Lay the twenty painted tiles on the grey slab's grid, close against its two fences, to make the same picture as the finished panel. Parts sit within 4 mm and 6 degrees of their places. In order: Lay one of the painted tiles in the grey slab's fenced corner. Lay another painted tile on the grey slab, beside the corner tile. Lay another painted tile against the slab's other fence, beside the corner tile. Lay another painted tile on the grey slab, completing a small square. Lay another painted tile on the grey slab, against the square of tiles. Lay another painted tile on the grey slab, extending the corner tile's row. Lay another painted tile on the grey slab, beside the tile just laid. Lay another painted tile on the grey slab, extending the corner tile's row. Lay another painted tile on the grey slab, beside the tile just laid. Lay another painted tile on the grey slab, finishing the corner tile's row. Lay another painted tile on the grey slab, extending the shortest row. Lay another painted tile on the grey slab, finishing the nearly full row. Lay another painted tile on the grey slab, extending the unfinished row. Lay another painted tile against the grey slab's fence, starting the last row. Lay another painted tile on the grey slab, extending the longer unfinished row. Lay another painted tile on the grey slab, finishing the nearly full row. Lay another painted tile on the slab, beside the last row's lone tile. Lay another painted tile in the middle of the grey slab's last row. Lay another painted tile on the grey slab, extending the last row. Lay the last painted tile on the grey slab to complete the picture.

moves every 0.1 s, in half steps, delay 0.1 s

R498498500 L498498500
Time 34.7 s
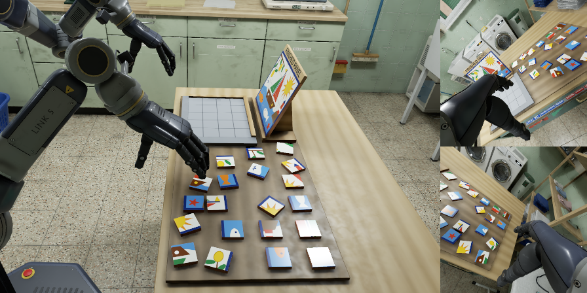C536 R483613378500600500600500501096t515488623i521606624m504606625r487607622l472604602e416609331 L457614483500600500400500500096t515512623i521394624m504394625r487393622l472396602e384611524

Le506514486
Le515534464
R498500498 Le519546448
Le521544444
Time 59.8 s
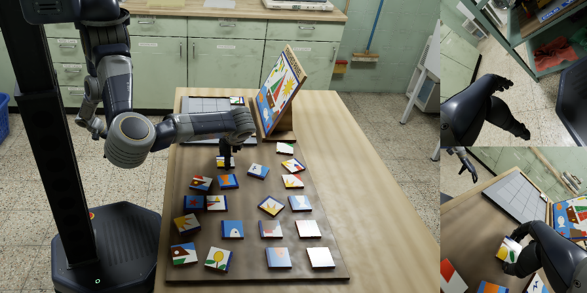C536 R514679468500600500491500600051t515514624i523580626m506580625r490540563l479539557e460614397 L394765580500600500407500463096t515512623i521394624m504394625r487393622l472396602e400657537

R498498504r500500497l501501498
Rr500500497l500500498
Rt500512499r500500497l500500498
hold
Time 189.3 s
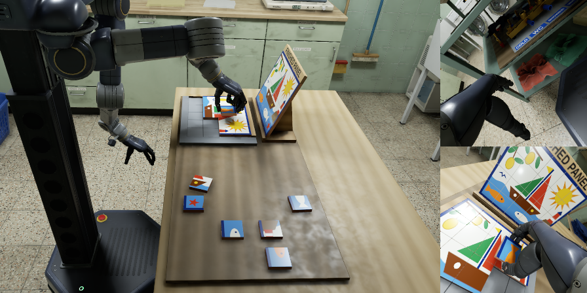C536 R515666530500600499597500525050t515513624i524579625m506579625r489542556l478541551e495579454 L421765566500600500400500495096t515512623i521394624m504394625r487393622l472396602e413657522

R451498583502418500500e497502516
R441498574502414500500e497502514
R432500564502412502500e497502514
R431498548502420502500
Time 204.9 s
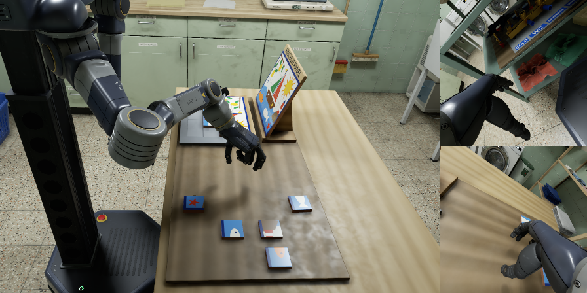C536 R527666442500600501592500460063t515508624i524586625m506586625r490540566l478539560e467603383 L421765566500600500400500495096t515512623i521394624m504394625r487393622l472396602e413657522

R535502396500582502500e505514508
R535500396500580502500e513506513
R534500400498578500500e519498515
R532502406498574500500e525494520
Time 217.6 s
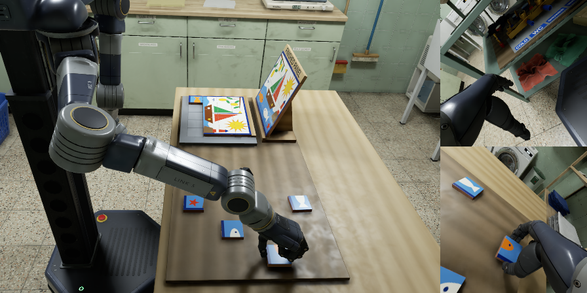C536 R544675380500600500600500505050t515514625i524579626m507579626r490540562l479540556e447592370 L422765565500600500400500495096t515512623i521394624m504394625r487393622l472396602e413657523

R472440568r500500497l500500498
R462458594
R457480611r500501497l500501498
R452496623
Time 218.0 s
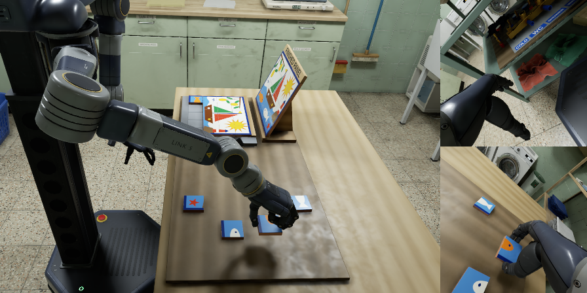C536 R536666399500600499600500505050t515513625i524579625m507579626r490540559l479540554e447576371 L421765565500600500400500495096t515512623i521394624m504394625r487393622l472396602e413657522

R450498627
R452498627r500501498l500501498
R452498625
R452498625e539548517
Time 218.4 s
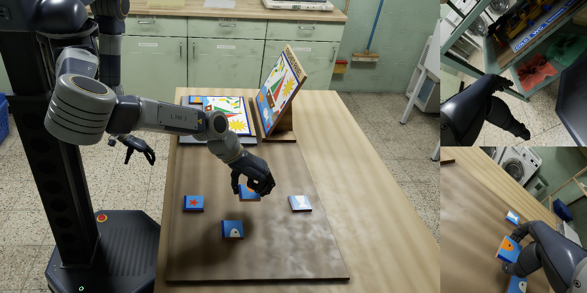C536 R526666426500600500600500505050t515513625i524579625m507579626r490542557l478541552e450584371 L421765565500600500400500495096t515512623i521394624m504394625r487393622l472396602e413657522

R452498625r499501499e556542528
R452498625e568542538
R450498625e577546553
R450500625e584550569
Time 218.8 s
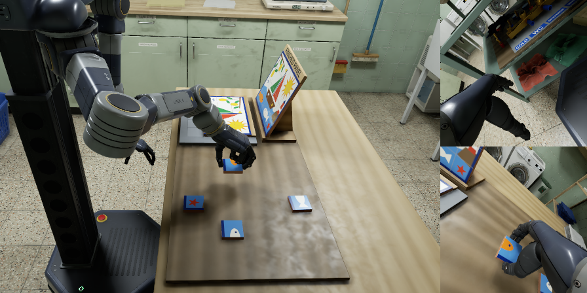C536 R514666457500600500600500505050t515513625i524579625m507579626r490542556l478541551e465593380 L421765566500600500400500495096t515512623i521394624m504394625r487393622l472396602e413657522

R452500625e589544586
R452498625e586544604
R450498625e577544615
R450500625500498500500e566540626
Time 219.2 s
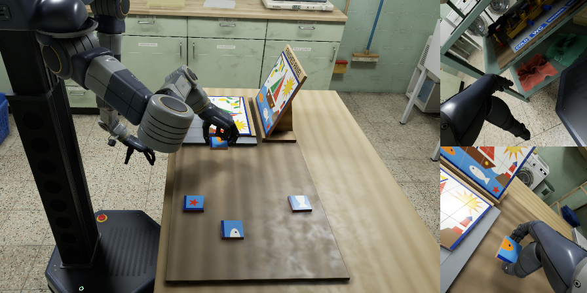C536 R505666480500600500600500505050t515513625i524579625m507579626r490542556l478541551e483603401 L421765565500600500400500495096t515512623i521394624m504394625r487393622l472396602e413657522

R450500625e554534636
R450498625e539530641
R450498625e525522642
R450498623e509518643
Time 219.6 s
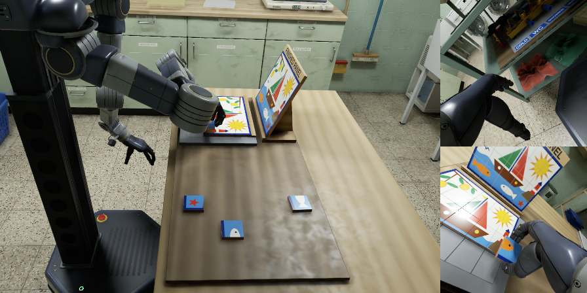C536 R495666508500600500600500505050t515513625i524579625m507579626r490542556l478541551e492610432 L421765566500600500400500495096t515512623i521394624m504394625r487393622l472396602e413657522

R450500623e495512638
R450500619e484506631
R453502611e474502621
R460506592e472502594
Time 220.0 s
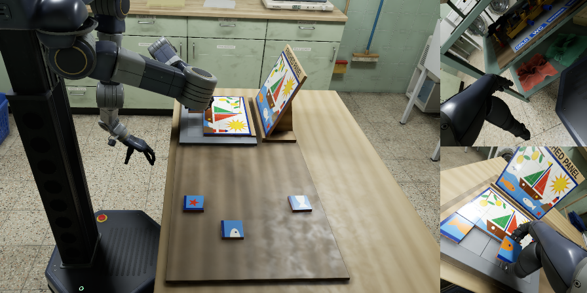C536 R485666533500600499600500505050t515513625i524579625m507579626r490542556l478541551e489612461 L421765566500600500400500495096t515512623i521394624m504394625r487393622l472396602e413657522

R469510572e473502570
R481512547e479504545
R488510525e486504525
R493506510e495500510
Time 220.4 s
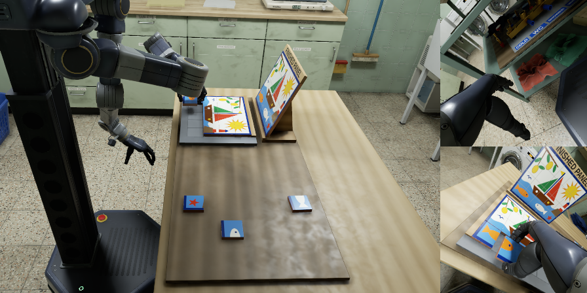C536 R480669545500600499600500505050t515513625i524579625m507579626r490542556l478541551e484612472 L421765566500600500400500495096t515512623i521394624m504394625r487393622l472396602e413657522

Re500500502
hold
hold
hold
hold
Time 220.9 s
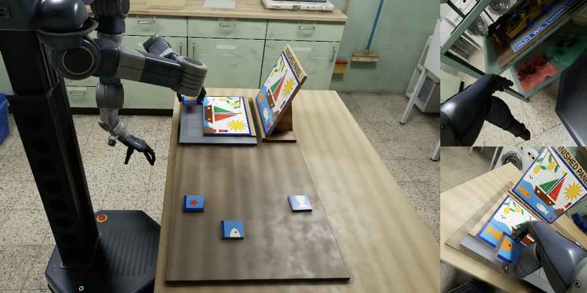C536 R480669546500600500600500506050t515513625i524579625m507579626r490542556l478541551e484612472 L421765566500600500400500495096t515512623i521394624m504394625r487393622l472396602e413657522

hold
R498500496
hold
R498498496
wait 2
R498512498
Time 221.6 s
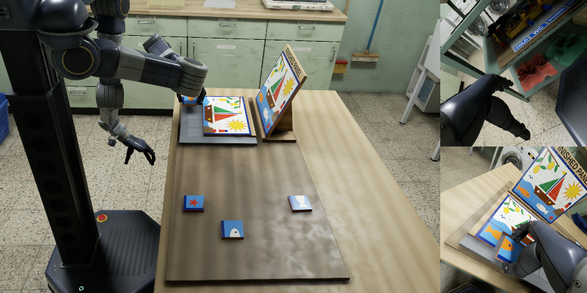C536 R480669545500600500600500506050t515513625i524579625m507579626r490542556l478541551e484612472 L421765566500600500400500495096t515512623i521394624m504394625r487393622l472396602e413657522

R500526498
R498528498
R498522500t501509499i499496500m499495499r500501500
R498514502t500503500i500499500m500498500r500501500
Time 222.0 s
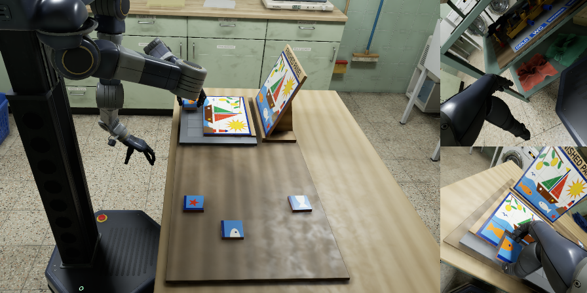C536 R480674545500600500600500506050t515513625i524579625m507579626r490542556l478541551e483615472 L421765566500600500400500495096t515512623i521394624m504394625r487393622l472396602e413657522

R498506502500502498500t500499500i500501500m500501500r500499500
R498496502500502494500t500498500i500502500m500502500r500499500
R496490498501500490500t500497500i500503500m500504500
R494488494503500484500t500496500i500504500m500504500
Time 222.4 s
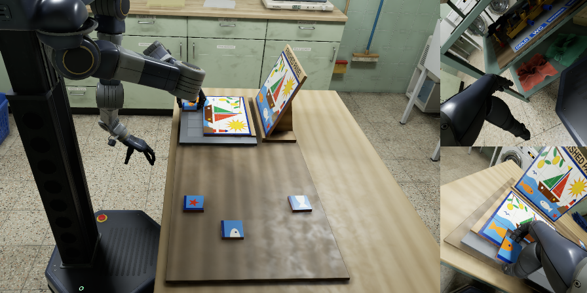C536 R480675546503600500600497505054t515511625i524581626m507581626r490542556l478541551e482615473 L421765566500600500400500495096t515512623i521394624m504394625r487393622l472396602e413657522

R495490492501500478500t500496500i500505500m500505500r500500503l500500503
R502492494501500478500r500499503l500499503e497490512
R510494499501498482500t500499500r500499507l501498506
R520496501501500490500
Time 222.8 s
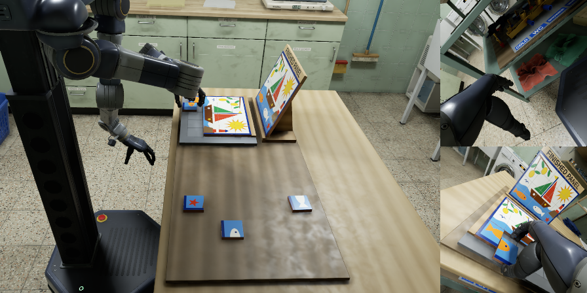C536 R481673545517599501598483505063t515507625i524586626m507586626r490541559l478541554e482614475 L421765566500600500400500495096t515512623i521394624m504394625r487393622l472396602e413657522

R526500504l500500503
R524500502r500499503l500500502
R516500501r500500502l500500502
R508500501r500500502
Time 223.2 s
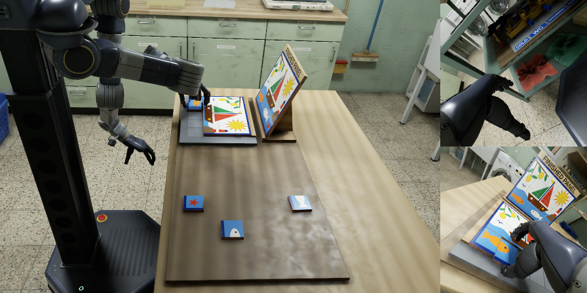C536 R486673546520598501598480505064t515507625i524586626m507586626r490540564l478540558e482613474 L421765566500600500400500495096t515512623i521394624m504394625r487393622l472396602e413657522

hold
Rr500500501
hold
R496498498t500502500
R490498497
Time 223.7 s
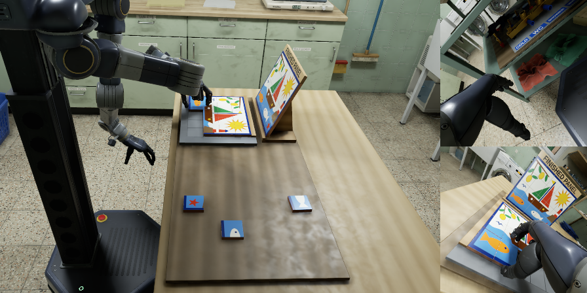C536 R487673546520598501598480505064t515507625i524586626m507586626r490540566l478539559e482613474 L421765566500600500400500495096t515512623i521394624m504394625r487393622l472396602e413657522

R486492497
R492474494500496504500
R505456486499492508500t500499500e524474475
R522464465499484512500e538472444
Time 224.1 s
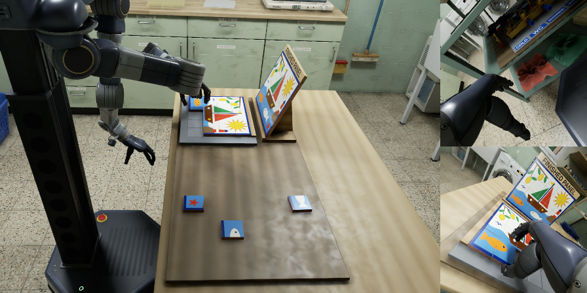C536 R486668545517599501598483508063t515508625i524586626m507586626r490540566l478539559e485611472 L421765566500600500400500495096t515512623i521394624m504394625r487393622l472396602e413657522

R538478444497476516500
R549484421497466518500
R554482405497458516500e536470346
R553474395495456514500e520458335
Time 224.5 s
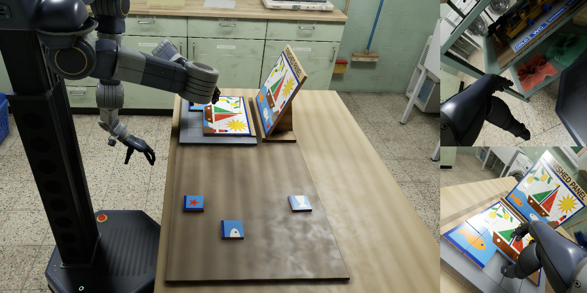C536 R496664529505600502595495532064t515507625i524586626m507586626r490540566l478539559e494606446 L422765566500600500400500495096t515512623i521394624m504394625r487393622l472396602e413657522

R551464389495456510500e499454334
R547464385498458504500e477454332
R544470381500458500500e456448341
R538476376500458500500e437442350
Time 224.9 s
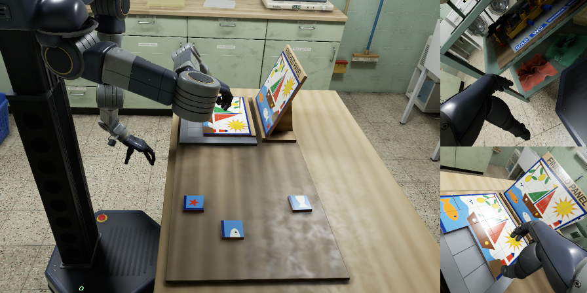C536 R506657505500600500580500561064t515507625i524586626m507586626r490540566l478539559e489595410 L421765566500600500400500495096t515512623i521394624m504394625r487393622l472396602e413657522

R534480376500460500500
R530488382500464500500
R523492387500466500500
R519498391498468500500
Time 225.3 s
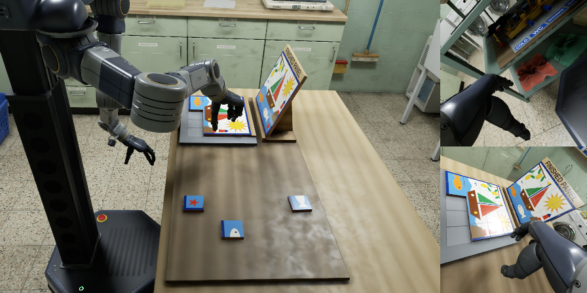C536 R513655479500600501560500580064t515507625i524586626m507586626r490540566l478539559e473584385 L421765565500600500400500495096t515512623i521394624m504394625r487393622l472396602e413657522

R517502391498468500500
R513508387500468500500
R509512382500466500500
R506518378500466500500e438550472
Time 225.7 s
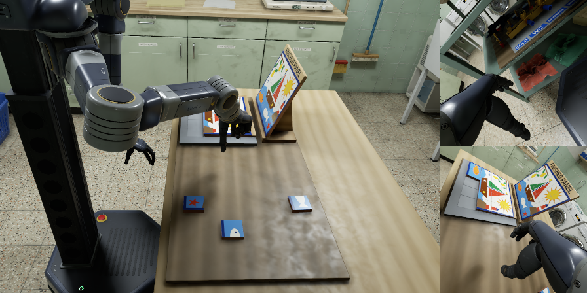C536 R516656453500600500540500592064t515507625i524586626m507586626r490540566l478539559e455591374 L421765566500600500400500495096t515512623i521394624m504394625r487393622l472396602e413657522

R506522376500466500500e451542483
R504526376498466500500e463536490
R502530378498468500500e478528497
R502532380498470500500e488518499
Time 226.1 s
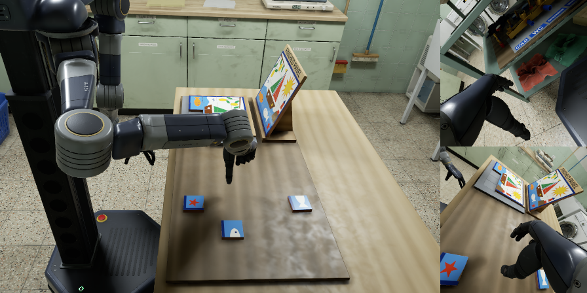C536 R517662426500600501517499599064t515507625i524586626m507586626r490540566l478539559e446599371 L421765565500600500400500495096t515512623i521394624m504394625r487393622l472396602e413657522

R501526386498474500500e504514504
R498522400498476500500e508506504
R499522420498480500500e514504507
R500522442498486500500e516506507
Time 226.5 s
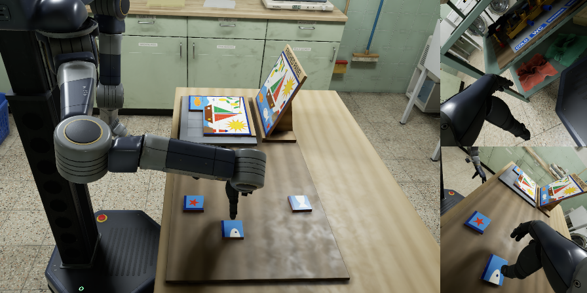C536 R517668404500600501500499600064t515507625i524586626m507586626r490540566l478539559e447601372 L421765565500600500400500495096t515512623i521394624m504394625r487393622l472396602e413657522

R498520464498492500500
R497516480498496500500
hold
R500500500
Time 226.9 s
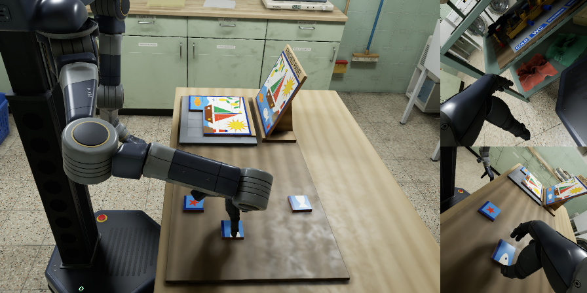C536 R517671398500600501496499600064t515507625i524586626m507586626r490540566l478539559e449603373 L421765565500600500400500495096t515512623i521394624m504394625r487393622l472396602e413657522

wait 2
R498498502
hold
R498498504
R498498506
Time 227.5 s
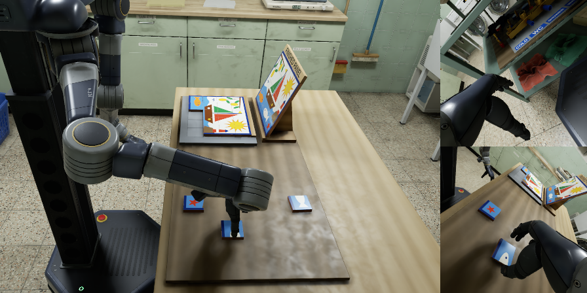C536 R518671398500600500496500600064t515507625i524586626m507586626r490540566l478539559e449603373 L421765565500600500400500495096t515512623i521394624m504394625r487393622l472396602e413657522

hold
hold
hold
R498512502
R498526504
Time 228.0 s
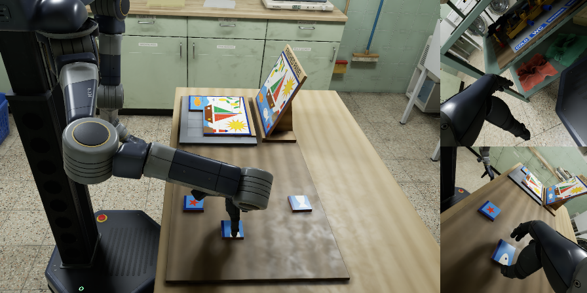C536 R518672399500600500496500600064t515507625i524586626m507586626r490540566l478539559e449603373 L421765565500600500400500495096t515512623i521394624m504394625r487393622l472396602e413657522

R498532506
R498528504t500503500i500497500m500495500
R498520502t500504500i500496500
R498512502t500504500i500496500m500495500
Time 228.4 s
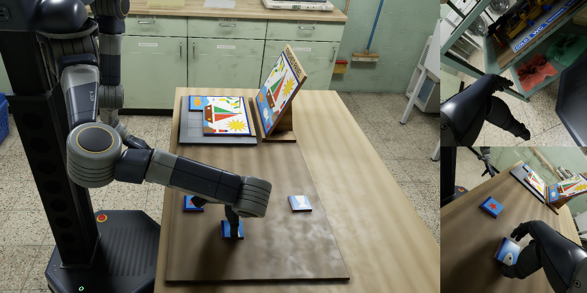C536 R517678399500600500496500600061t515508625i524585626m506584626r490540566l478539559e450607374 L421765565500600500400500495096t515512623i521394624m504394625r487393622l472396602e413657522

Rt500504500i500495500m500494500
Rt500504500i500495500m500494500
Rt500504500i500495500m500494500
Rt500499500i500495500m500500499
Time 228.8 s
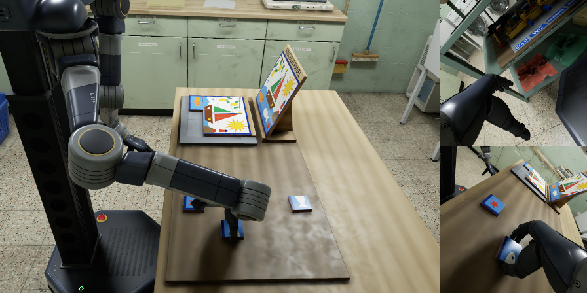C536 R517679399500600500496500600053t515511625i524579626m506579626r490540566l478539559e450607374 L421765565500600500400500495096t515512623i521394624m504394625r487393622l472396602e413657522

Rt500503500i500499500m500497499
Rt500508499i499498499m500496498r500500498l501500499
R498494502t501514499i499496499m500494499r500500497l501500497
R496474508e496482494
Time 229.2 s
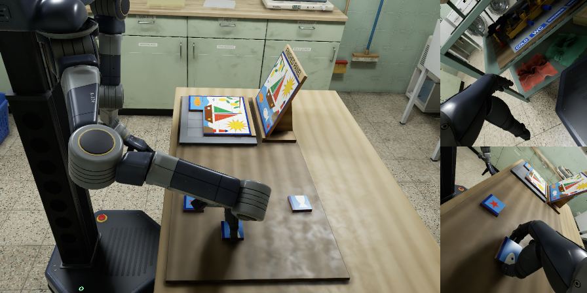C536 R517679399500600500496500600051t515511625i524578625m507578625r490540565l479539559e450607374 L421765565500600500400500495096t515512623i521394624m504394625r487393622l472396602e413657522

R493452518t500513499i500494500m500493499r500500497e491470487
R487442543r500500497l501500498
R482442569l501500498
R476458595r500500497l500500498e485484491
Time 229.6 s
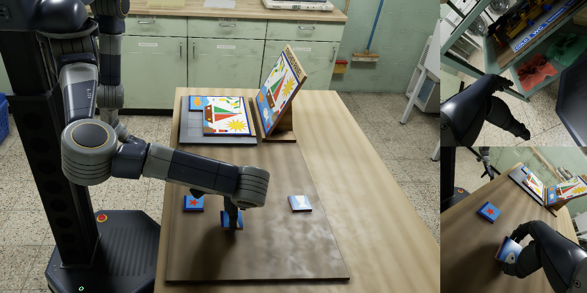C536 R516670406500600500496500600050t515512625i524578626m507578626r490540562l479540556e446602371 L421765565500600500400500495096t515512623i521394624m504394625r487393622l472396602e413657522

R471480614i499494499l500500498e498492498
R468494624e506502502
R468498628r500501497l500501498e518504507
R466500628e527504512
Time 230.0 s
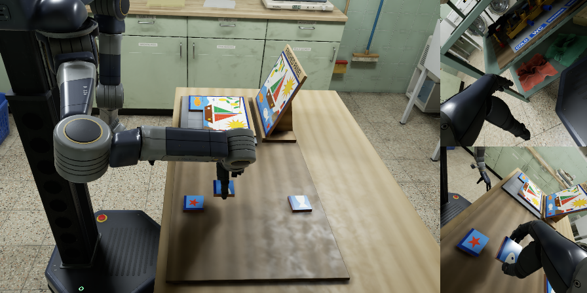C536 R510666430500600500496500600050t515512625i524578626m507578626r490540559l479540554e448601372 L421765566500600500400500495096t515512623i521394624m504394625r487393622l472396602e413657522

R466498628e537502516
R466498628r500501499l500501499e549502523
R466498628e560500532
R466498628e571494543
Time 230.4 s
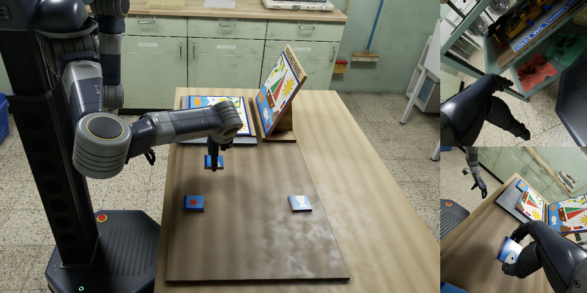C536 R503666458500600500495500600050t515512625i524578625m507578626r490541557l478541552e459601377 L421765566500600500400500495096t515512623i521394624m504394625r487393622l472396602e413657522

R466498628r499501499l500501499e577494553
R466498628e580496565
R466498628e581496577
R468498626e579498589
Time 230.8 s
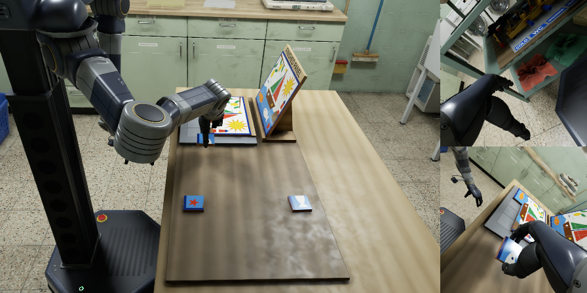C536 R496666486500600500495500600050t515512625i524578625m507578626r490542556l478542551e476599391 L421765565500600500400500495096t515512623i521394624m504394625r487393622l472396602e413657523

R468498624e572498599
R468498620e563496608
R471500614e549502605
R476506597e534508594
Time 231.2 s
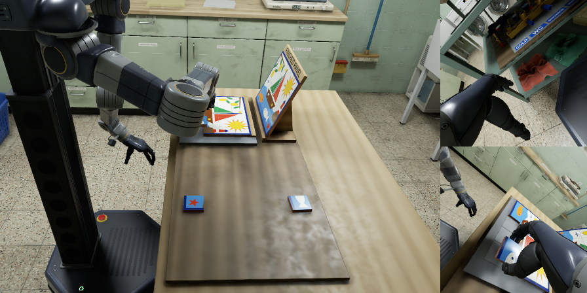C536 R489666513500600500495500600050t515512625i524578625m507578626r490542556l478542551e490599414 L421765566500600500400500495096t515512623i521394624m504394625r487393622l472396602e413657522

R479510573
R485512547500498498500
R490512525
R495508510502500500500
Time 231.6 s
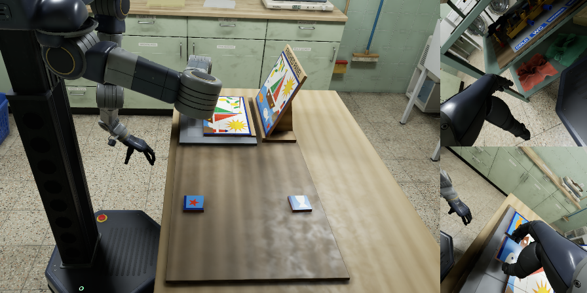C536 R485668527500600499494501600050t515512625i524578625m507578626r490542556l478542551e494601426 L421765566500600500400500495096t515512623i521394624m504394625r487393622l472396602e413657522

hold
hold
hold
hold
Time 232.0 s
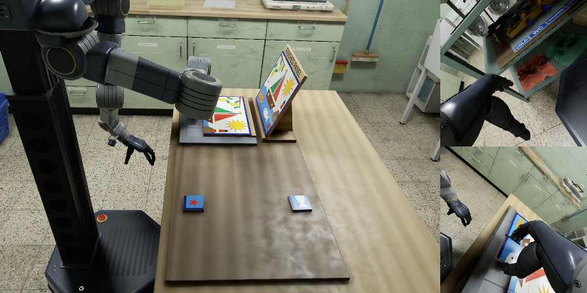C536 R485669528500600500495500600050t515512625i524578625m507578626r490542556l478542551e493602426 L421765566500600500400500495096t515512623i521394624m504394625r487393622l472396602e413657522

hold
hold
R500500498
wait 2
R498498498
hold
R498504500t502512498i500495499m499493498r500501500
